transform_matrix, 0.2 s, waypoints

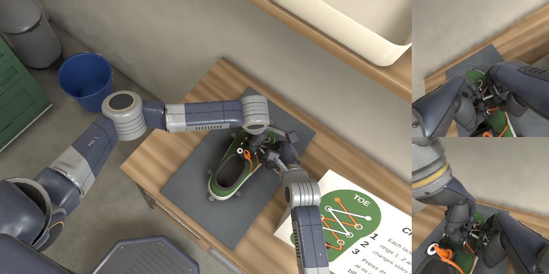R 588 -49 87, -7 53 -84, 100 3 -7, 0, tips 17 37 106, 19 53 108, 7 45 63, -10 43 56, -22 42 51. L 584 -15 96, -37 -15 -91, -92 -6 39, 0, tips 18 -36 106, 19 -58 107, 6 -43 74, -10 -40 66, -22 -39 60. Base. Camera 197 -62 1011, 32 18 -93, 62 -78 6
right matrix: 0.012 0.997 -0.070 0.588 0.846 0.027 0.532 -0.049 0.533 -0.066 -0.844 0.087; gripper: 0.000; thumb: 0.017 0.037 0.106; index: 0.019 0.053 0.108; middle: 0.007 0.045 0.063; ring: -0.010 0.043 0.056; little: -0.022 0.042 0.051
left matrix: 0.112 -0.921 -0.374 0.584 -0.986 -0.058 -0.153 -0.015 0.120 0.386 -0.915 0.096; gripper: 0.000; thumb: 0.018 -0.036 0.106; index: 0.019 -0.058 0.107; middle: 0.006 -0.043 0.074; ring: -0.010 -0.040 0.066; little: -0.022 -0.039 0.060
base: 0.000 0.000 0.000

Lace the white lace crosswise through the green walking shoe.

right matrix: 0.014 0.997 -0.073 0.589 0.841 0.028 0.540 -0.043 0.540 -0.069 -0.839 0.088; gripper: 0.001; thumb: 0.018 0.041 0.104; index: 0.020 0.048 0.105; middle: 0.006 0.044 0.063; ring: -0.011 0.043 0.056
left matrix: 0.112 -0.920 -0.375 0.586 -0.986 -0.058 -0.153 -0.016 0.119 0.387 -0.914 0.095; index: 0.018 -0.058 0.108; little: -0.021 -0.039 0.060
